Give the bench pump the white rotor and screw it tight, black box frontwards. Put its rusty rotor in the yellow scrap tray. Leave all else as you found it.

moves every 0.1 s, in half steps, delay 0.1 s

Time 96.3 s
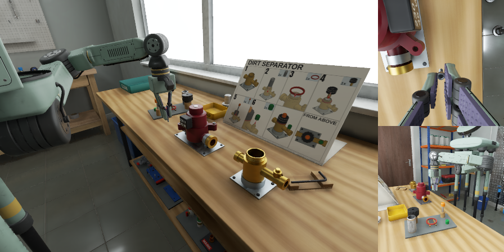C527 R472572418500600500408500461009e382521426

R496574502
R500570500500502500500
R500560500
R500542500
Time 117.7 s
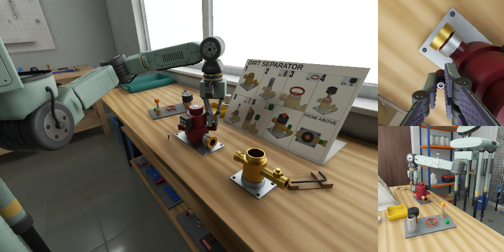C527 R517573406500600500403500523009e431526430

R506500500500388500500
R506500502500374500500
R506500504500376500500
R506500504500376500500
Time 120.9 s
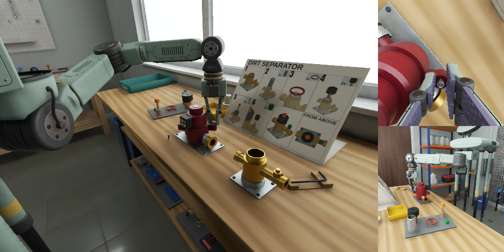C527 R518573409500600500595500470014e429516428

R504500496500626500500
R504502496500624500500
R504500492500628500500
R502500492500626500500
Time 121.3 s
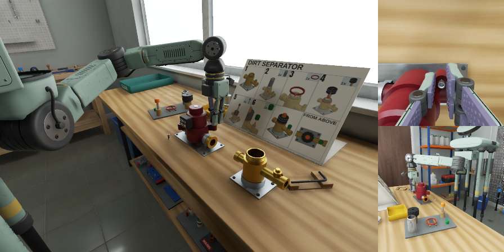C527 R519573408500600500536500407014e431521429

R500500494500624500500
R498500494500624500500
R498500494500626498500
R496500494500626500500
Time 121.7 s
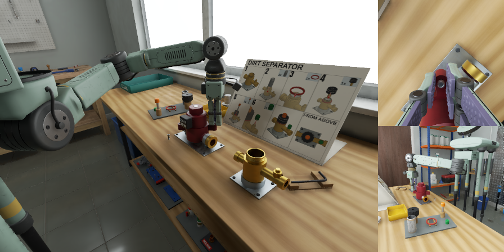C527 R519573407500600500450500413014e432524429

R494500496500624500500e500526504
R494500496500624500500e500512502
R492502500500626500500e494488500
R494500500500626500500e494488500
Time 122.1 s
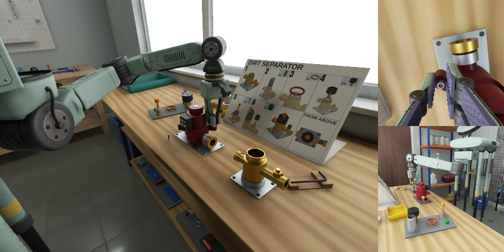C527 R518573406500600500401500484014e431526430

R494500500500598500493
R498500500500550500500
hold
R500500500500502500500
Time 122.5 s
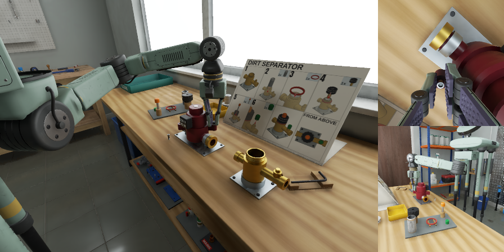C527 R517573406500600500404500529010e431526430

hold
hold
R502500500500472500500
R504500500500426500500
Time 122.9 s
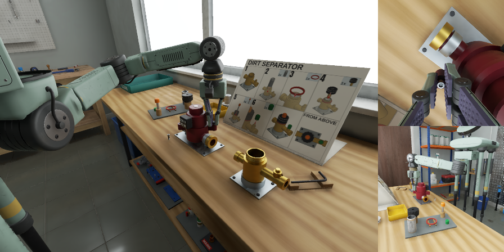C527 R517573406500600500403500523009e431526430

R506500500500390500500
R506500502500374500500
R506500502500374500500
R506500504500372500500
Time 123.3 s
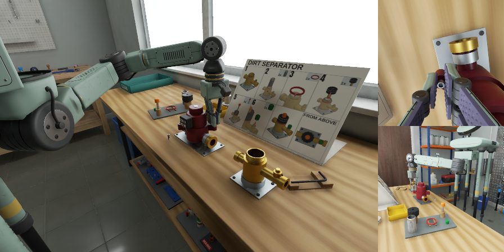C527 R518573406500600500417500444009e431522429

R504500506500374500500
R504500506500376500500
R502500506500374500500
R500500508500376500500
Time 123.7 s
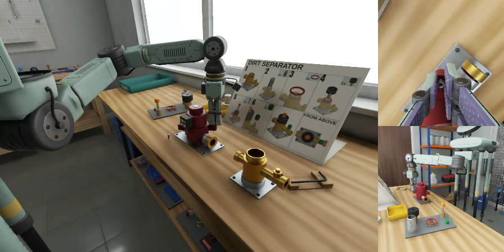C527 R519573407500600500492500400009e431517428

R498500508500376500500
R498500506500374500500e492478496
R496500506502372500500
R496500506502374500500
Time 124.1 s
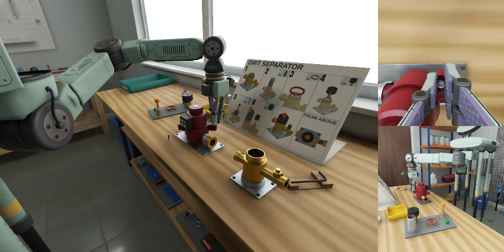C527 R519573409500600499572499431009e430512427

R494500504500372500500e492488498
R494500504500372500500e494502502
R494500502500374500500
R494500500500374502500e496502502
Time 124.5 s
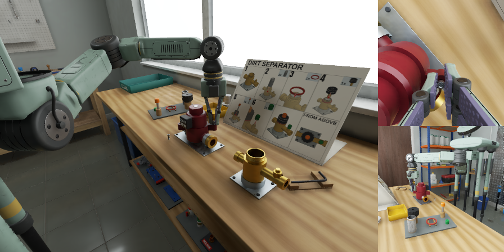C527 R517573409501600500599499514009e428510426

R494500498500376500500
R494500498500376500500e496486496
R496500498500398500500
R498500498500448502500
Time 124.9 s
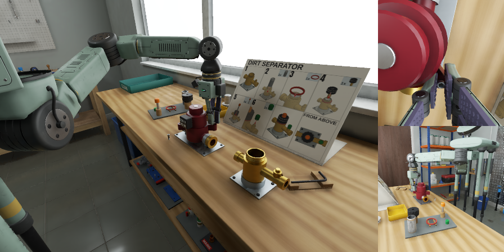C527 R516573408501600500557500582009e427508426

R500502500500486500505
hold
hold
hold
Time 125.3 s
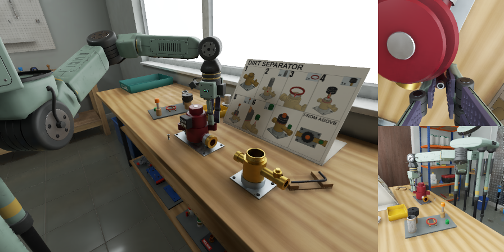C527 R516574408501600500551500586014e427507426

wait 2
R502500502500548502500
R504500504500596500500
R506500504500620500500
R506500502500618500500
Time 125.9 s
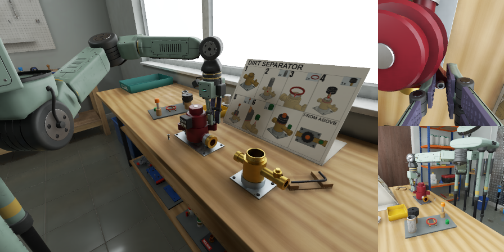C527 R517574409500600500582500557014e428511427

R506500500500622500500
R506500500500624500500
R506500498500624500500
R506500496500620498500e512528505
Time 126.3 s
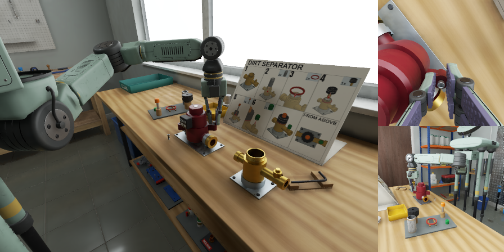C527 R518574409500600499597500475014e430516428

R506500494500622498500
R504500496500622500500
R502500494500622500500
R502500494500620500500
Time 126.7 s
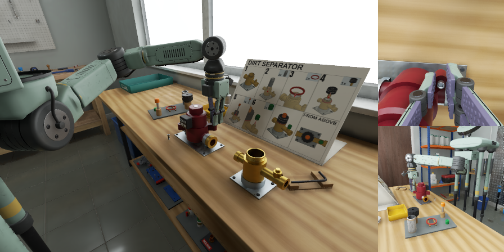C527 R519573408500600499543500410014e431521429

R500500494500622500500
R498500494500622500500
R498500494500624498500
R496502494500622500500e500526504
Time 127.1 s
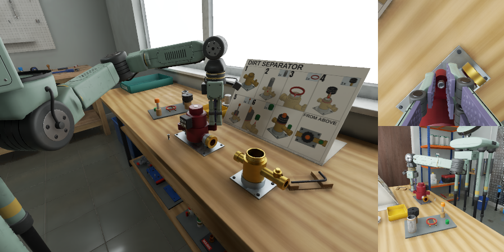C527 R519573407500600500459500409014e432525429

R494500496500620500500
R494500496500622500500e494500502
R494500500500624500500e492482500
R494500500500616500493
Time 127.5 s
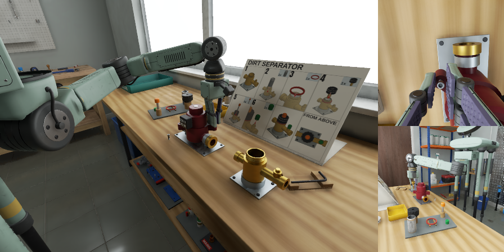C527 R518573406500600500404500471014e431526430

R496500500500574500500
hold
hold
R500500500500492500500
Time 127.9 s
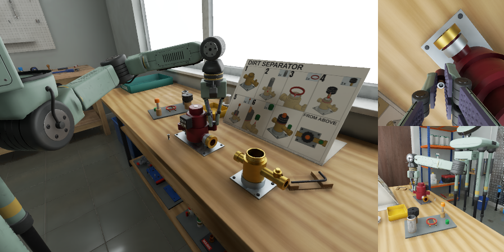C527 R517574406500600500401500514009e431526430

R502500500500452500500
R504500500500408500500
R506500500500384500500
R506500502500380500500
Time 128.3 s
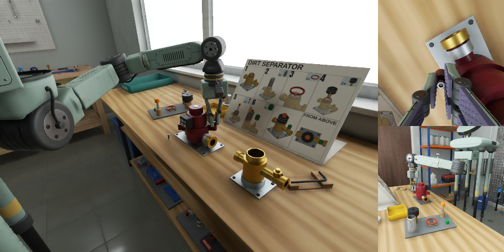C527 R518574406500600500404500473009e431524429

R506500504500376500500
R506500504500378500500
R504498506500378500500
R502498506500380500500
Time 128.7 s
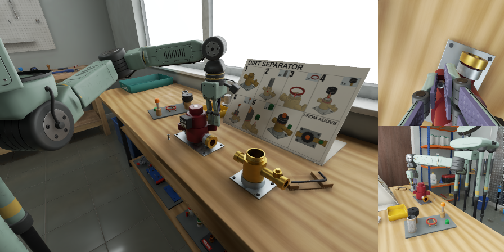C527 R519573407500600500459500409009e431519428

R502498506500378500500
R500498508500376500500
R498498506502378500500
R498498506502380500500e494476494
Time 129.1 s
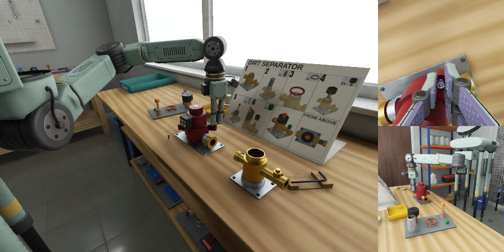C527 R519573408500600499543499410009e430514427

R496498506500380500500
R496498504500378500500
R494498504502380500500e494490498
R494498502502380500500e494500502
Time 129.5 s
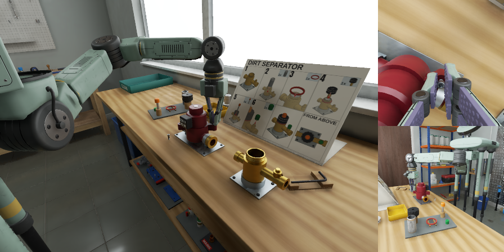C527 R518573409500600499596500473009e429510426

R494498502500378500500
R494498500500376500500e494500502
R494498498500378500500
R494500496500388500500e496488496
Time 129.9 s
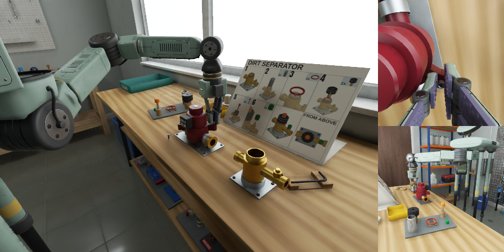C527 R517573409501600500583500556009e427509426

R496496498500426500500
R498492500500470500500
hold
hold
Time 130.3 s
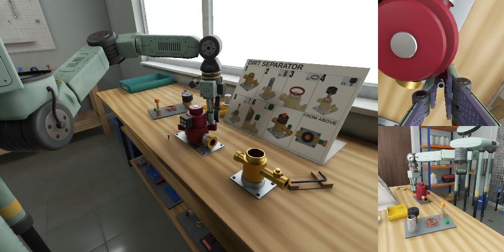C527 R516572409501600500551499586009e427507426

hold
R500490500
R500478500
R500470500
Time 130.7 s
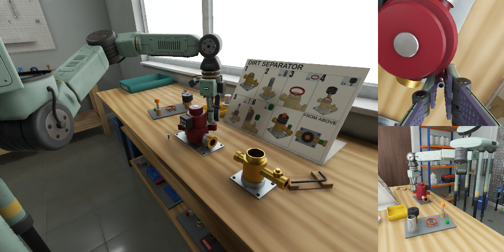C527 R516570409501600500551500586009e427506425

R506470498500504500500
R532482494500524502500
R561496489500544502500
R569518488500548500500
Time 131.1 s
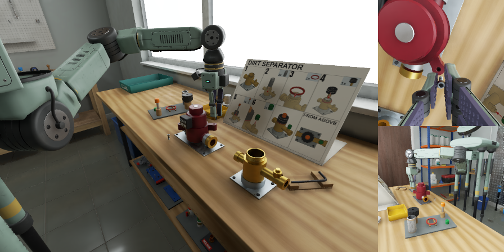C527 R522566408500600500564500577009e433506424

R559538491500542500500
R532562494500524500500
R512576497
R502582500
